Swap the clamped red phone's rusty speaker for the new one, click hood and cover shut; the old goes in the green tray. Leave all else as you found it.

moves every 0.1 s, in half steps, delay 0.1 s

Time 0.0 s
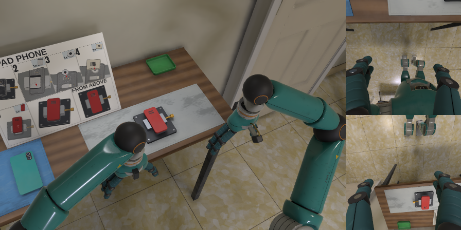C553 R567699377500600500409500458126t500425646i512574647m488574647e632676376 L492712345500600499591501542126t500575645i512426647m488426647e444681296

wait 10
B504501500
B514502500
B527504500
B540506500
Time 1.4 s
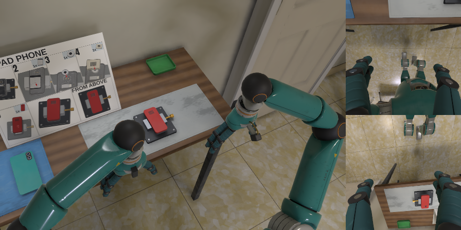C553 R565698379500600501409500458126t500425646i512574647m488574647e631676378 L491712347499600500591501542126t500575645i512426647m488426647e443681298

B551508500
B558509500
B560510500
B560510500
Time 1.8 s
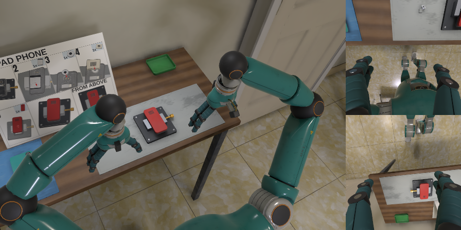C553 R552699399500600500409500458126t500425646i512574647m488574647e619676395 L477712367500600499591501542126t500575645i512426647m488426647e431681315

B557509500
B550507501
B540506501
B528505500
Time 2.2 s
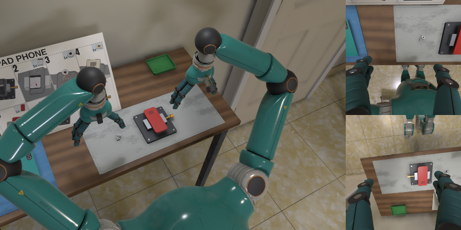C553 R538699419500600500409500458126t500425646i512574647m488574647e605676416 L463713387500600499590501543126t500575645i512426647m488426647e417681336

B515503499
hold
hold
hold
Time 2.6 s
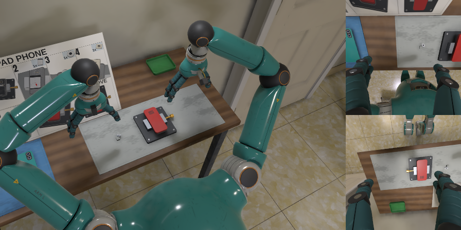C553 R535699423500600500409500458126t500425646i512574647m488574647e601676423 L460712391500600499591501542126t500575645i512426647m488426647e412681343

hold
hold
hold
hold
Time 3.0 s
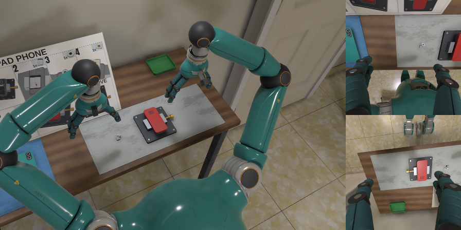C553 R535699423500600500409500458126t500425646i512574647m488574647e601676422 L461712391500600499591501542126t500575645i512426647m488426647e413681342

R487512500500474500500t500504500i500496500m500496500 L483500493
R470524500500446500500t500504501i500497501m500497501e474518522 L467500485
R462530500500434500500t500515504i500489503m500489503 L458500482
R463532501500434500500t500502501i500498501m500498501 L458500482
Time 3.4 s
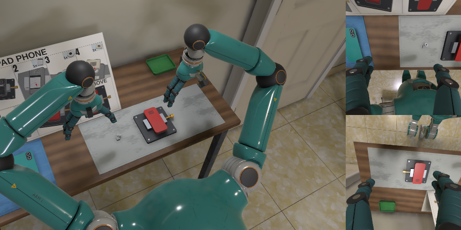C553 R531702423500600500423500436125t500429646i512571647m488571647e598678425 L456712389500600499591500542126t500575645i512426647m488426647e411683340

R464532499500432500500t500512503i500490502m500490502 L460500481
R463530501500432500500t500495497i500503498m500503498e471514516 L460500481
R463530501500432500500t500503500i500498500m500498500e473512513 L458500482
R463532501500432500500t500493497i500506498m500506498e474510511 L458500482
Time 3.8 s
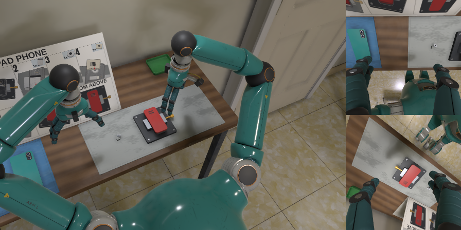C553 R523709423500600500464500407112t500435648i512565648m488565648e591682429 L447712385500600499591500542126t500575645i512426647m488426647e406686334

R463532501499432502500e473514513 L459500480
R464532499500434500500t500495498e472518514 L460500481
R469532499502434501500i500501499m500501499e471522516 L459500483e491504466
R470536500502434501500e475526516 L458500482e494498460
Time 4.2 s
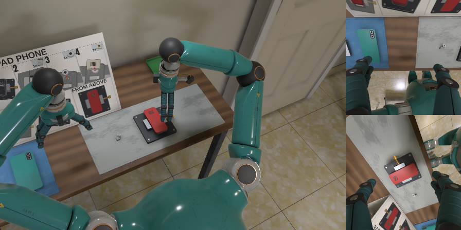C553 R515716423501600500514500401121t500431646i512569647m488569647e585685432 L438712381500600499591500542126t500575645i512426647m488426647e403689327

R475550500499448502500e480528516 L460498481e496498461
R478560499499466502500e487530516 L466500484e497500467
R486562501500484500500e495528513 L480500491e499500481
R494554499
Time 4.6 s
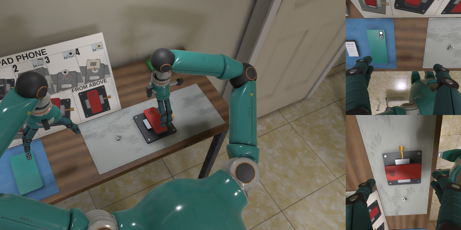C553 R510729423500600500547500412122t500430645i512569647m488569647e580692436 L430712377500600499591500542126t500575645i512426647m488426647e402689318

R498530499 L500500500
hold
hold
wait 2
R502512501t500501500i500499500m500499500
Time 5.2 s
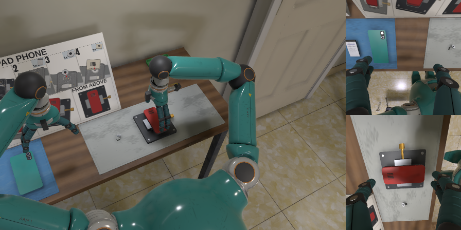C553 R510733423500600500547500412122t500430645i512569647m488569647e580694437 L430712377500600499591500542126t500575645i512426647m488426647e402688318

R502524501
R503530499
R501530498
R500526500
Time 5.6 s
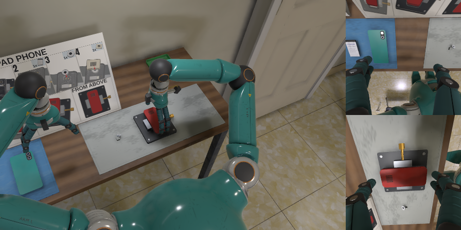C553 R510737423500600500547500411120t500431645i512568647m488568647e581696438 L430712377500600499591500542126t500575645i512426647m488426647e402688318

R500520500
R500510500
R500504500
hold
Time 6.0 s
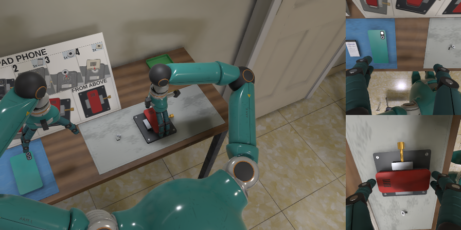C553 R510741423500600500547500412120t500431645i512567647m488567647e581698438 L430712377500600499591500542126t500575645i512426647m488426647e402688318

hold
Rt500504500i500496500m500496500
Rt500505500
Ri500496500m500496500
Rt500503500i500496500m500496500
Rt500503500i500496500m500496500
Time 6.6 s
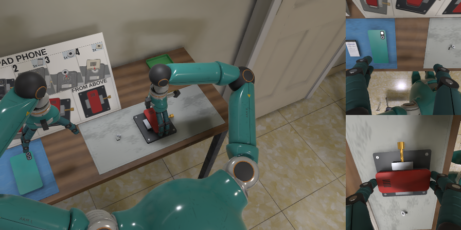C553 R510741423500600500547500412110t500436645i512563647m488563647e581698438 L430712377500600499591500542126t500575645i512426647m488426647e402688318

Rt500502501
Rt500514503i500489502m500489502
Rt500526503i500480503m500480503
Rt500530501i500477502m500477502
R500498500t500530500i500475501m500475501
R500496500t500530500
R500494500
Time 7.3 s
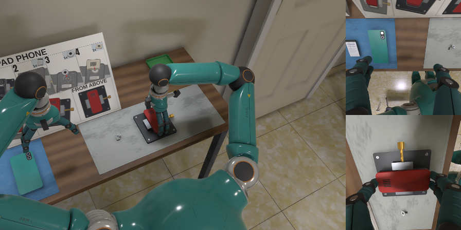C553 R510741423500600500547500412106t500438646i512561647m488561647e581698438 L430712377500600499591500542126t500575645i512426647m488426647e402688318

R500492500
R500490500
R500492500
R500494500
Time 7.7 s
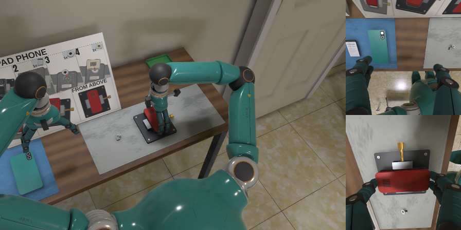C553 R510739423500600500546500411106t500438646i512560647m488560647e581698438 L430712377500600499591500542126t500575645i512426647m488426647e402688318

R500496500
R500496500
R500494500
hold
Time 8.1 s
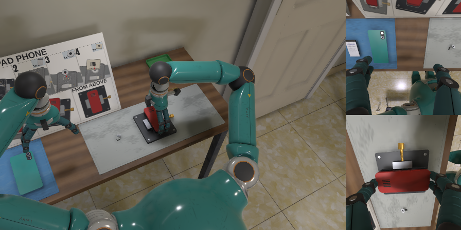C553 R510738423500600500547500411106t500438646i512560647m488560647e581697438 L430712377500600499591500542126t500575645i512426647m488426647e402688318

R500494500
R506486506
R515478515e514488494
R536484535e539496496
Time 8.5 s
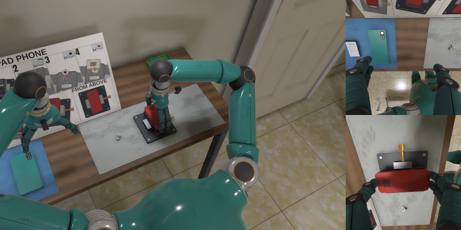C553 R511736424500600500547500412106t500438646i512560647m488560647e581697438 L430712377500600499591500542126t500575645i512426647m488426647e402688318

R556494557e561508496
R570500572
R575502577500498500500
R568508568
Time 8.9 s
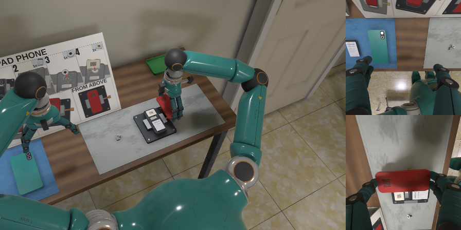C553 R523735436500600500547500412106t500438646i512560647m488560647e593698437 L430712377500600499591500542126t500575645i512426647m488426647e402689318

R556520555
R536538535
R515552515e525512495
R504550505e514512499
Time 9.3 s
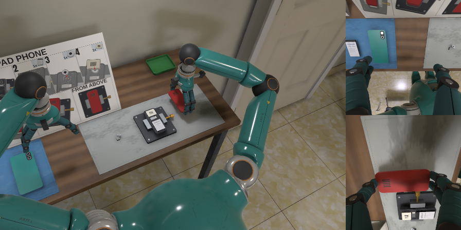C553 R534741447500600500547500412106t500438646i512560647m488560647e604703436 L430712377500600499591500542126t500575645i512426647m488426647e402689318

R500538500e509510500
R500522500e504510502
Re502506501
hold
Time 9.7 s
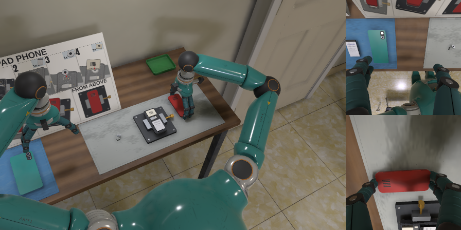C553 R534748447500600500547500412106t500438646i512560647m488560647e606705436 L430712377500600499591500542126t500575645i512426647m488426647e402689318

hold
Rt500523502i500482502m500482502
Rt500508501i500494501m500494501
Rt500499500i500501500m500501500
Rt500498500i500502500m500502500
Rt500497500i500503500m500503500
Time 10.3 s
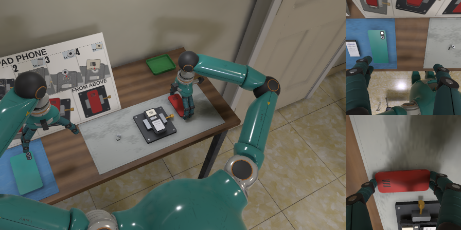C553 R534748447500600500547500412109t500435646i512562647m488562647e606705436 L430712377500600499591500542126t500575645i512426647m488426647e402689318

Rt500497500i500504500m500504500
Rt500497500i500504500m500504500
Rm500502500
hold
hold
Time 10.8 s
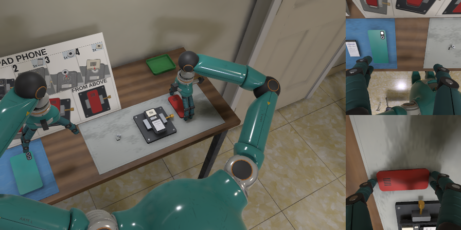C553 R534748447500600500547500412119t500431646i512567647m488567647e606705436 L430712377500600499591500542126t500575645i512426647m488426647e402689318

R500498500t500501500
R500486500
R498474499
R498466499
R500464500
